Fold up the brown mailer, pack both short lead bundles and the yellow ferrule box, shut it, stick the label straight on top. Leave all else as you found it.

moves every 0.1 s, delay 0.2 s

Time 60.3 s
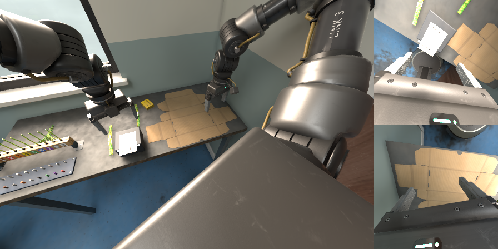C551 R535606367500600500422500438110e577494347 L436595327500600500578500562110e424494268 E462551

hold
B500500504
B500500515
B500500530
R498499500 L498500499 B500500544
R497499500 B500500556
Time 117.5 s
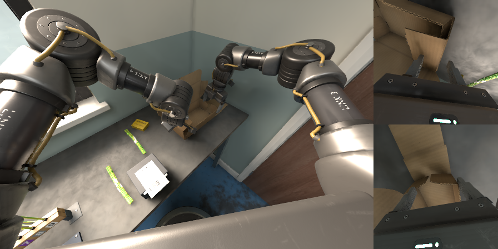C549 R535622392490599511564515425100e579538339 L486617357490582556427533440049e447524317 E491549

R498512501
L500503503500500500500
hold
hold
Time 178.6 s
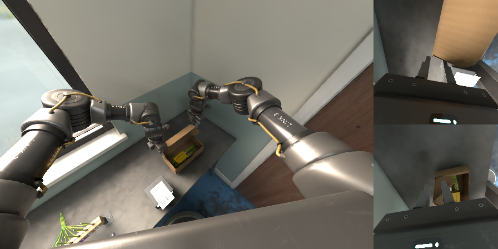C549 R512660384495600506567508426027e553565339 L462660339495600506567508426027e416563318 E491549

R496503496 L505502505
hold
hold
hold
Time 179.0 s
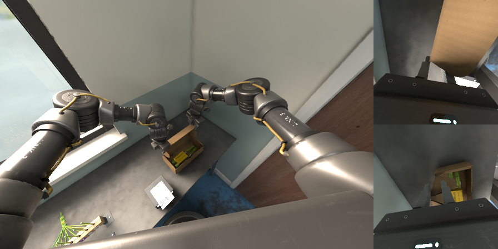C549 R510661383491599511564514425027e557565339 L463661341491599510569514429028e419563319 E491549

hold
hold
R506503489 L510502493
R514505480 L519504484
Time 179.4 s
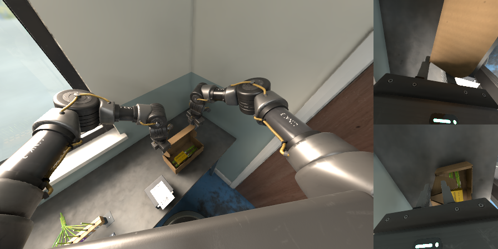C549 R510661383491599511564514424027e557565339 L464661341491599510569514429028e420563319 E491549

R518507476499500501500 L523507479
R517509477 L523508480
R516511478 L521511482
R514513480 L519513483
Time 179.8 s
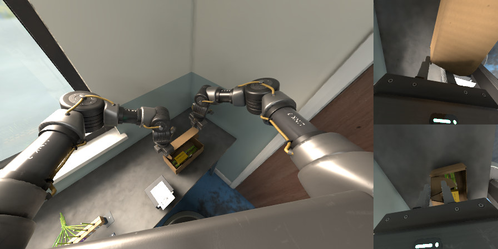C549 R516663377491599511564514424028e569566339 L469663335490599511569514429029e425566319 E491549

R512516481 L518516484e518511499
R511518482 L518519484e517514498
R510519484 L517521486
R509521485 L516522487
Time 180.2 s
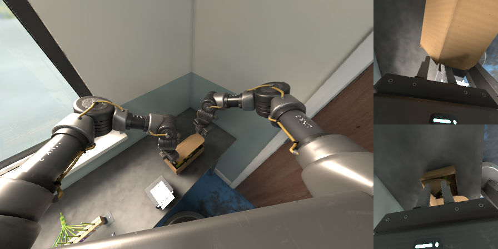C549 R522669370491599511563514424027e576570338 L476668329490599511569515429029e431571319 E491549

R507522487 L513524490
R505522489 L512523491
R502514492 L509516494
R499504496 L505506498
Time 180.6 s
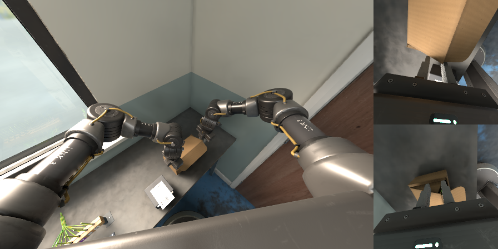C549 R526677365491599511563514424027e579575336 L480677324490599511569515430030e435578317 E491549

R494490501 L500492504
R490479506 L496481508
R488474510 L492476511500500499507
R489476513e490482506 L488477511
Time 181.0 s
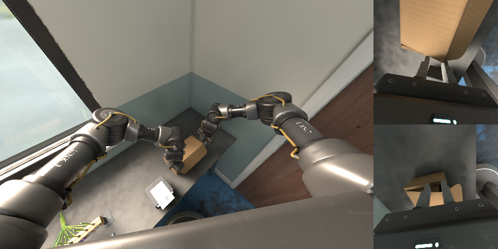C549 R526677365491599511563514424027e579574336 L480677323490599510569514430030e434577317 E491549

R496480515 L485480504
R504479517500499500505 L480483499501501498500
R506472511499499499500 L476493502504502492500e453493496
R500464503499499499516 L473502511508503484500e431501487
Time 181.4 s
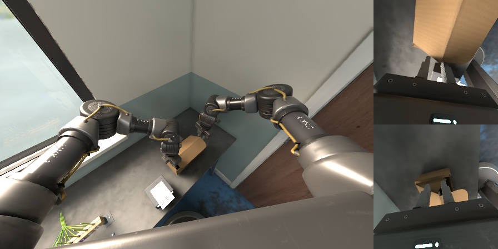C549 R524668370491599510564514424027e577568338 L475668326491599510570514430027e427571318 E491549

R488467491498499498500 L469508518510504478503
R477476481497499497512 L466508520511504476500
R466486472496499496500 L469506518510503479500
R461494467496499496513 L477504514508502484500
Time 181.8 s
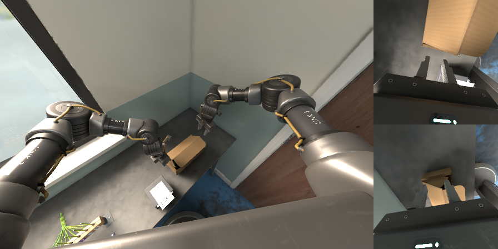C549 R522656370492599509565511425049e574560339 L464669331513597520569506428030e395574310 E491549

R459499464496499497500 L489502508505501491500
R461501465496499497507
R468501471496499497500
R476501479
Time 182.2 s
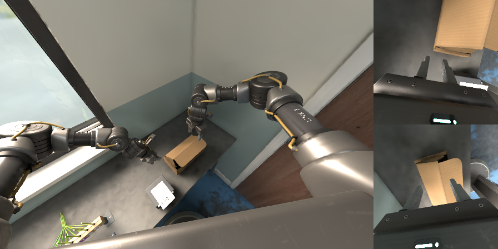C549 R507654357497600503567504425074e561561340 L457671336531591529568500426030e383577301 E491549

R487500488
hold
R500500499
hold
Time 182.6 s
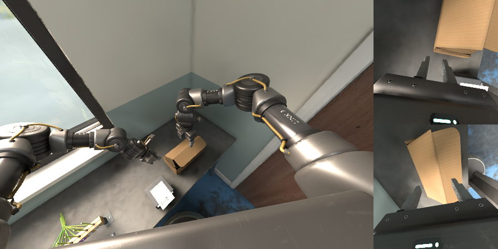C549 R499654350500600500567501426075e554562339 L457671336531591529568500426030e382578300 E491549

hold
hold
hold
hold
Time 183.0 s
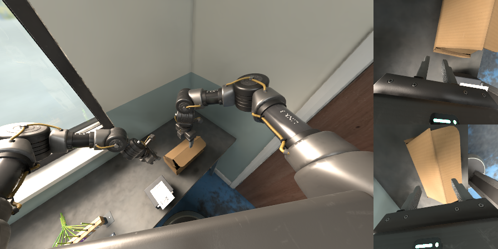C549 R498654350500600500567501426075e553562339 L457671336531591529568500426030e382578300 E491549

R508521492499499499500e502509499
R514539485499498499500e507523497
R512539487e507525496
R504524496
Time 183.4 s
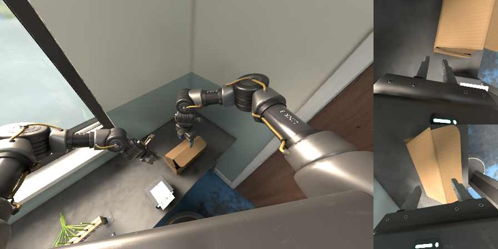C549 R500659348501600500568499426075e554566339 L457671336531591529568500426030e382577300 E491549

R499513502 L500500500
R497510502501499500497
R497514502502499502500
R497519502503500504500
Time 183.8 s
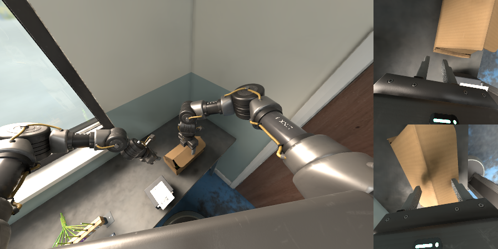C549 R502669346501600499568499427076e554571338 L457671336531591529568500426030e382578300 E491549

R498517503507501507492
R497510504510500510484
R497506504511500511500
R497504504510500510497
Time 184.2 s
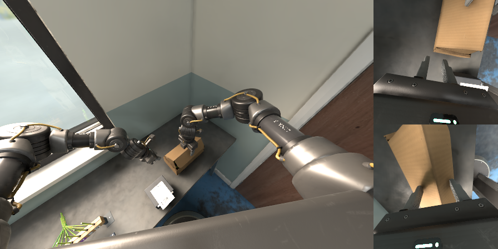C549 R501675347494600506569508428061e559576337 L457671336531591529568500426030e382578300 E491549

R497503503507500507500
R498501502504500504500
R498502501503500503500
R499503501504500503500
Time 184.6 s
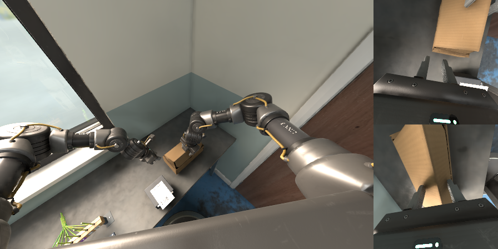C549 R500676348483597517567524430056e565579336 L457671336531591529568500426030e382578301 E491549

R500505500505500505500
R501506499505500505503
R502506498504500504500
R502506497502500502519
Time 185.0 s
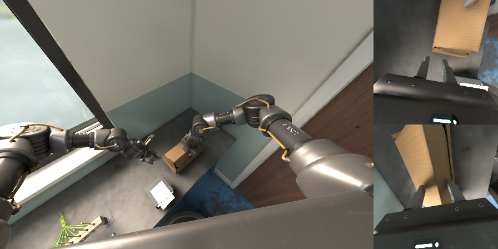C549 R500677348479595522565531431055e570581335 L457671336531591529568500426030e382578300 E491549

R506505494497500498500
R509504491492500493512
R510505490490500490500
R509507490489500489500e477495503
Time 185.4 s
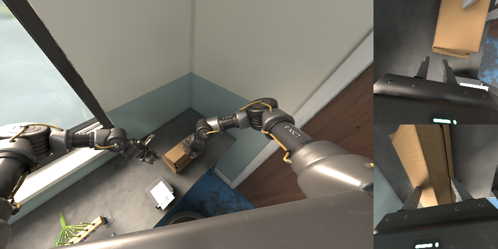C549 R501679346478595522566531431082e570582335 L457671336531591529568500426030e382578300 E491549

R507509492490500490500e477497502
R505508495491500492500
R504508496493500494500
R503508497495500495500
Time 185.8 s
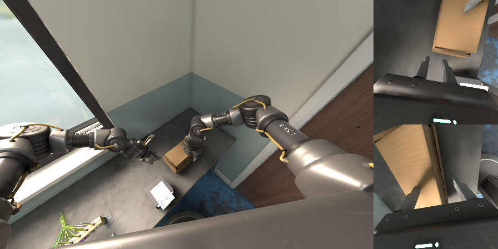C549 R504681343491599510568513428085e562580336 L457671336531591529568500426030e382577300 E491549

R502508498496500496500
R501507499497500497500
R501505499
R501504499
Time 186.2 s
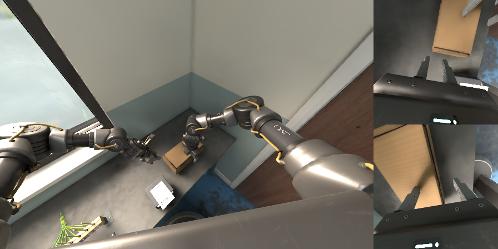C549 R505684343497600503569505427085e558581335 L457670336531591529568500426030e382577300 E491549

R501503499
R501501499
R502492499
R502483496500500500497
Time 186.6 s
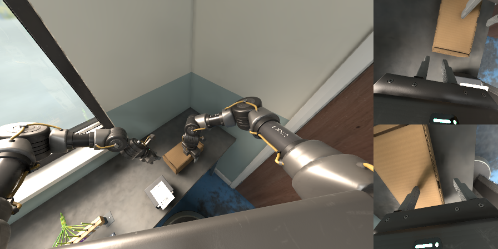C549 R505685342497600503569504427085e558582335 L457671336531591529568500426030e382577300 E491549

R501477486501500502500
R500479472502499504491
R498483459504499506500
R497486451506499508494e513503499
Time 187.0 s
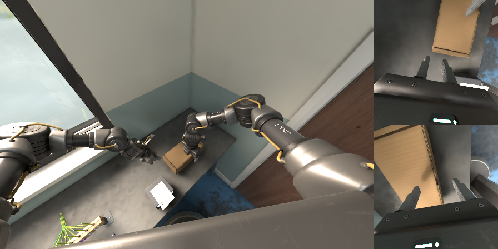C549 R506678338496600503569505427076e562578336 L457671336531591529568500426030e382577300 E491549

R494490446506499509500e507509497
R492494445506499510493e500515495
R491497444506499510500
R490497444506499510493
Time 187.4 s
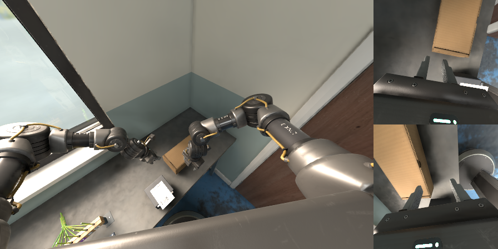C549 R504673319484598511568519429063e565582335 L457670336531591529568500426030e382577300 E491549

R489498445506499510500
R485499447507499511491
R477501452507499511500
R467502458508499512493e431522475
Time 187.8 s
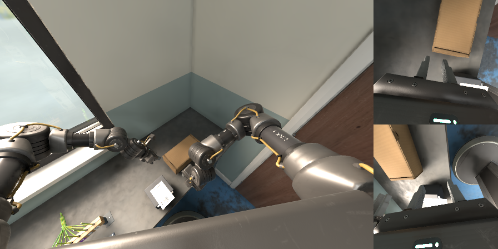C549 R500672297470594519565535433049e556592330 L457670336531591529568500426030e382577300 E491549

R459505465508499512500e432520471
R458508473507499511500e454519472
R469511485505499507500e465496488
R482513497e466472502
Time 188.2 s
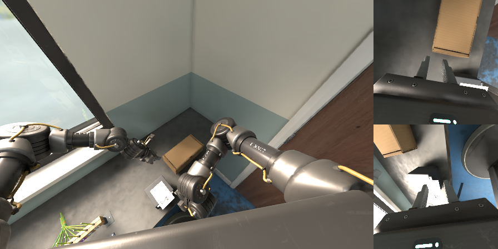C549 R486673281455585528559552438039e533602320 L457671336531591529568500426030e382577300 E491549

R491511504501500501500e471468506
R496506504e485482504
Re495492502
hold
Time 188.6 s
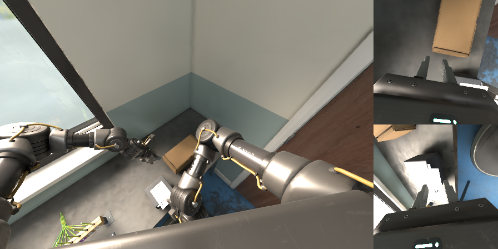C549 R478678279451581531557557441039e522593319 L457671336531591529568500426030e382578300 E491549

hold
hold
hold
hold
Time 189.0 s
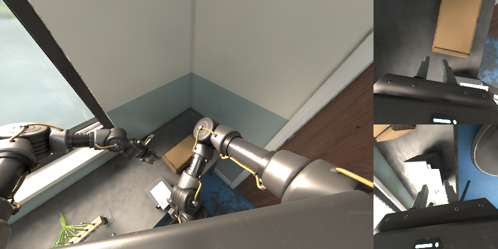C549 R479678279451581531557557440039e522593320 L457671336531591529568500426030e382578300 E491549

hold
R495506501e494496499
R491512502500501501500e489494498
R488516505e487492497
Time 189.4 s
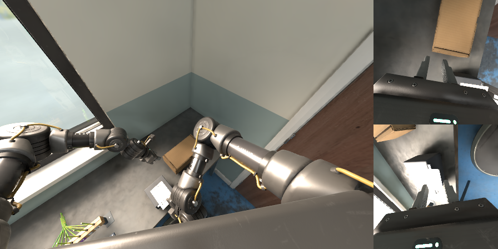C549 R479678279451582531557557440039e521592320 L457671336531591529568500426030e382578300 E491549

R489516506e492496497
R491513506e499500499
R494507504e504503501
R497500503e509503503
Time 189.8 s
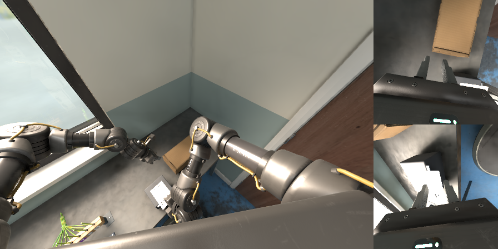C549 R474684281451581532556557440039e518591319 L457670336531591529568500426030e382577300 E491549

R498494502500500500493e512503506
R498489502e517505506
R498487502500500500477e519507506
R499489501e517508505
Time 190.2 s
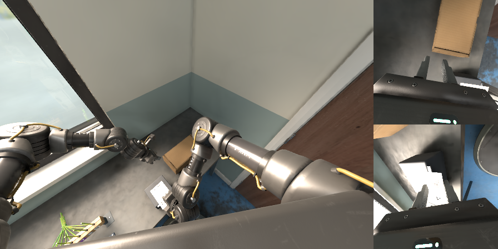C549 R472684282451581532556557440039e523593321 L457671336531591529568500426030e382577300 E491549

R498494502501500501475e513507502
Re510507501
R500499500
hold
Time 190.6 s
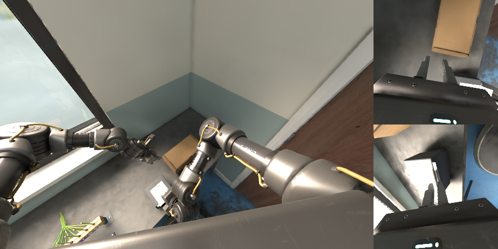C549 R472681283451581532556557440000e529596322 L457671336531591529568500426030e382577300 E491549

hold
hold
hold
hold
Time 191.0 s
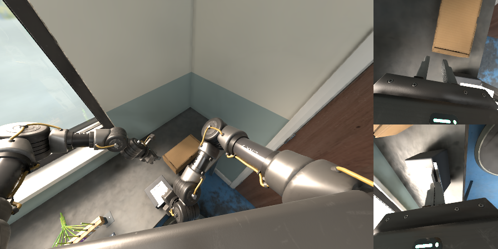C549 R472680283450581532556558441000e530596322 L457670336531591529568500426030e382577300 E491549

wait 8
Re497498500
Re487491499
Re477484497
Re471481495
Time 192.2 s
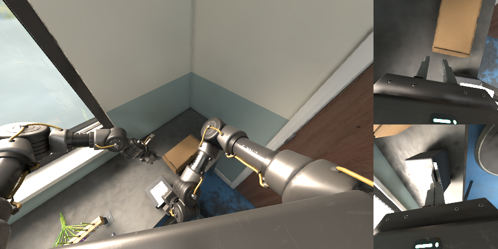C549 R472680282450581532556558441000e528595322 L457670336531591529568500426030e382577300 E491549

R500499500e475483495
R500495500e485489498
R499488501e498495501
R498480501e509503503
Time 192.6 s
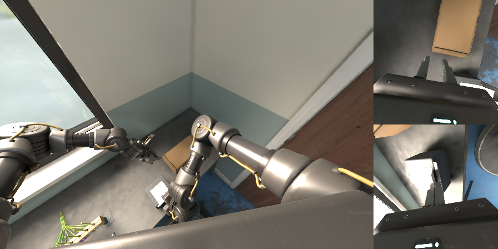C549 R472679283451581532556558441000e519589320 L457670336531591529568500426030e382577300 E491549

R498472502e513509502
R497464503e497501499
R496459505500500500500e477482497
R498468510500497500500e496478508
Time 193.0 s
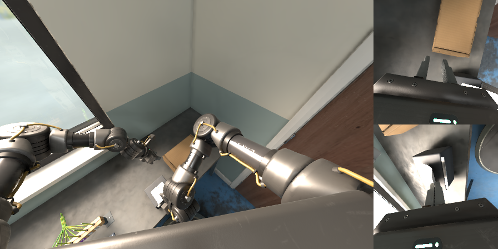C549 R471669283450581531556557440000e521590321 L457671336531591529568500426030e382577300 E491549

R504484517501494499500e536489524
R511495523500491499500e569497533
R514496525500489500500e578497530
R515495528500486501500e584495524
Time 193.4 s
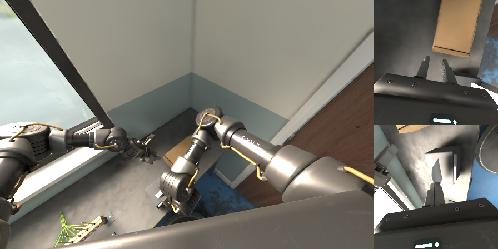C549 R473661289450582528561556444000e532584328 L457671336531590529568500426030e383577301 E491549

R514494530500484502500e582490517
R515494532500482502500e575486511
R519494538500478501500e571480507
R524495544500473501500e565473504
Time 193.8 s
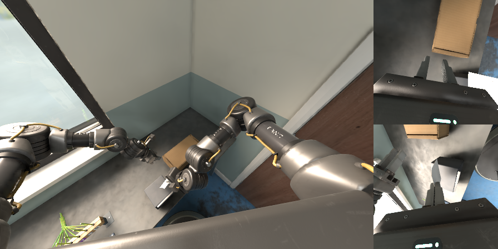C549 R479659301445582517571557458000e560580336 L457670336531591529568500426030e382577300 E491549

R529496547500469501500e555468502
R532498544500467501500e539468501 L504501500500500500505
R532497543500466501500e524470501 L510502500
R528497542500466500500e507473503 L517503501499500501515
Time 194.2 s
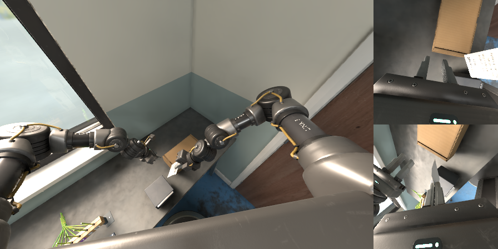C549 R489658318442581494581557489000e581569337 L457671336531591529568500426030e382578300 E491549

R521499543500466500500e486480506 L525505502499500502500
R512502543499465500500e467489507 L531506503498500502510
R498504543499464500500e441496508 L535507503498499502500
R486505540499467500500 L532507503498499502504
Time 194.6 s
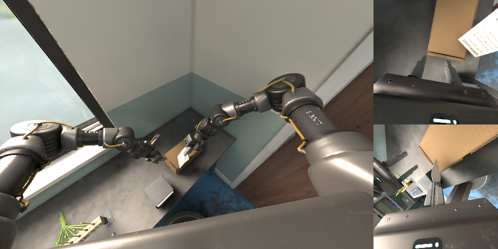C549 R499658336451581468577558527000e579561339 L466672336530591527568500426056e391580306 E491549

R481504533500473500500 L525506501
R484503523501480499500 L517503500499500501500e521501508
R491502510 L509501499
R497501502500497500500
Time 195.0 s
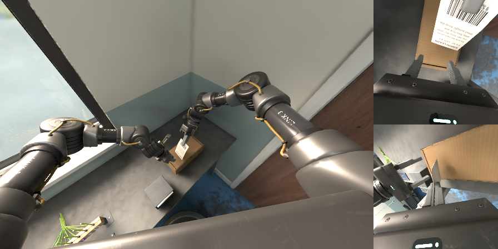C549 R494659349466581451561558554000e552562339 L477675337528593526568500427060e403582310 E491549

hold
R501500500500500500500
R500500500
hold
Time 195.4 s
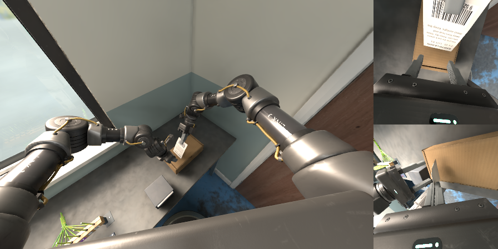C549 R492660350468581450560558555000e547563338 L478675337527593525568500427060e404581311 E491549

hold
hold
hold
hold
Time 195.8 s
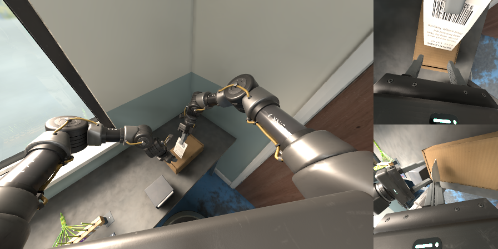C549 R493660350468581450560558556000e548563339 L478675337527593525568500427060e404581311 E491549

R500506499e499508499 L500500500500500500460
R501512500501499500500e498514497 L500500500500500500460
R507516505e496518496 L500500500500500500460
R512516511
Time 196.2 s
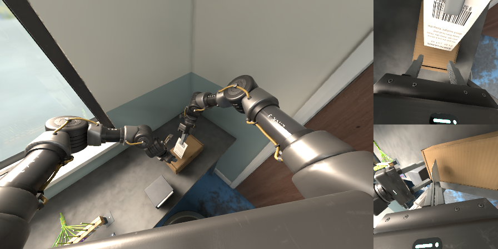C549 R493662350468581451560558556000e548565338 L478675337527593525568500427060e404581311 E491549

R515517513 L504501503500500500460
R513520512 L509502507500499500468
R511521511 L514503512
R509522509 L517506515
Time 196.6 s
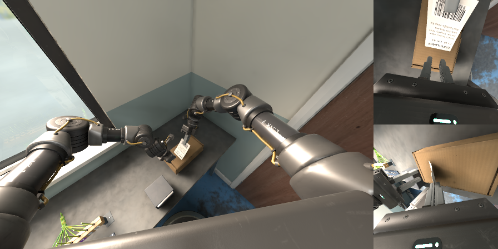C549 R498669355468581451559557556000e545573336 L480675339527593526569500427011e406582311 E491549

R507521506 L520510519
R505519504 L522513521
R502514502 L517513516
R501510501 L509513508
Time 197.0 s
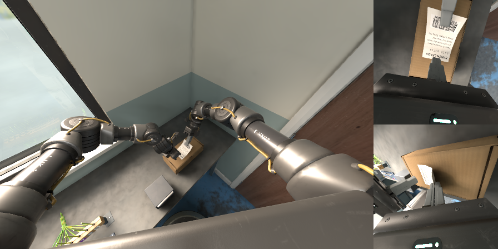C549 R501677358468581451559557556000e541583332 L487679346527593526569500428000e416585313 E491549

R499505500 L502511503501500500500
R499502499 L500510501
L500507500e503502500
hold
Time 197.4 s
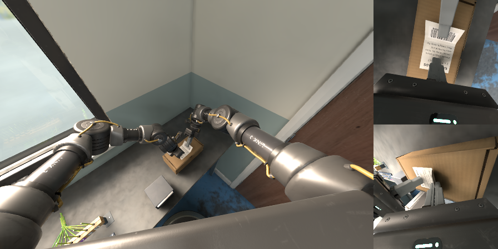C549 R501680358469581451559557557000e539587330 L490683348527593526569500427000e419588312 E491549

L502500501
L504496504
L512495510
L516498515
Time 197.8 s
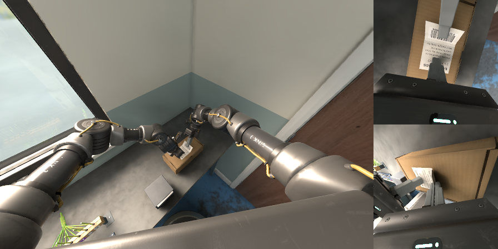C549 R501680358468581451559557557000e539586330 L490683349527593526569500427000e420587313 E491549

L514503512
R500500500500500501512 L507508507
L502507502
L500506501
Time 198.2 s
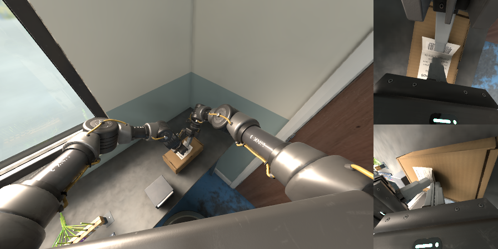C549 R501680358468581451559557557000e539586330 L495683353527593526569500427000e427587313 E491549

hold
hold
hold
R501500501
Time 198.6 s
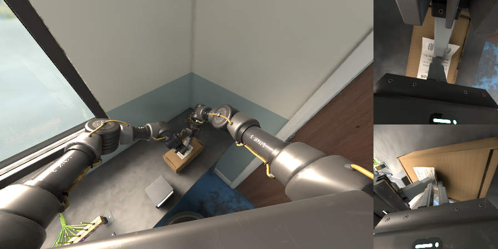C549 R501680358468581451559558557012e540586331 L496683354527593526569501427000e428588314 E491549

R502496503
R504491506
R506484511
R509479514499501499519 L500503500
